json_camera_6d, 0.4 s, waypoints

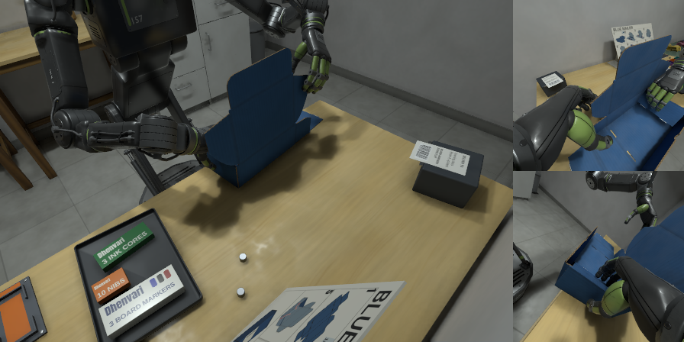R -92 -33 757, 19 58 79, 63 -69 36, 48, tips 15 19 124, 21 82 125, 4 82 125, -12 75 121, -28 75 109. L 111 -239 789, -42 84 34, -48 -52 71, 69, tips 15 -5 124, 22 -88 125, 4 -89 125, -13 -89 121, -27 -87 110. Base. Camera 1327, -5 -72 -70
{"right": {"position": [-0.092, -0.033, 0.757], "rotation": [-0.753, -0.427, 0.501, 0.629, -0.691, 0.357], "gripper": 0.048, "thumb": [0.015, 0.019, 0.124], "index": [0.021, 0.082, 0.125], "middle": [0.004, 0.082, 0.125], "ring": [-0.012, 0.075, 0.121], "little": [-0.028, 0.075, 0.109]}, "left": {"position": [0.111, -0.239, 0.789], "rotation": [-0.772, -0.137, -0.621, -0.477, -0.522, 0.707], "gripper": 0.069, "thumb": [0.015, -0.005, 0.124], "index": [0.022, -0.088, 0.125], "middle": [0.004, -0.089, 0.125], "ring": [-0.013, -0.089, 0.121], "little": [-0.027, -0.087, 0.110]}, "base": [0.000, 0.000, 0.000]}

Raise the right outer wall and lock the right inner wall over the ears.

{"right": {"position": [-0.095, -0.017, 0.766], "rotation": [-0.753, -0.431, 0.497, 0.655, -0.566, 0.500], "gripper": 0.043, "thumb": [0.015, 0.025, 0.124], "index": [0.021, 0.082, 0.125], "middle": [0.004, 0.082, 0.125], "ring": [-0.012, 0.077, 0.121], "little": [-0.028, 0.067, 0.109]}, "left": {"position": [0.111, -0.239, 0.790], "rotation": [-0.772, -0.137, -0.621, -0.476, -0.522, 0.707], "gripper": 0.069, "thumb": [0.015, -0.005, 0.124], "index": [0.021, -0.088, 0.125], "middle": [0.004, -0.089, 0.125], "ring": [-0.013, -0.089, 0.122], "little": [-0.028, -0.091, 0.108]}, "base": [0.000, 0.000, 0.000]}
